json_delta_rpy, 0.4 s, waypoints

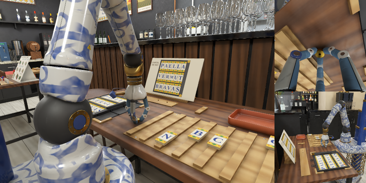R 391 127 4, 0 -1 -100, 86 50 0, 20, tips 0 -18 147, 15 8 146, -16 8 146. Base. Camera -63 -344 291, 68 69 -25, 70 -71 -4

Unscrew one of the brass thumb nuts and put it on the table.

{"arm": {"position": {"x": 0.1, "y": 0.2, "z": -0.6}, "rotation": {"roll": -0.1, "pitch": -0.2, "yaw": 0.2}, "grip": 0.16, "thumb": {"thumb_x": 0.0, "thumb_y": -0.9, "thumb_z": 0.0}, "index": {"index_x": 1.6, "index_y": 1.1, "index_z": 0.1}, "middle": {"middle_x": -1.7, "middle_y": 1.2, "middle_z": 0.2}}, "base": {"forward": 0.2, "left": -0.5, "turn_left": 0.0}}
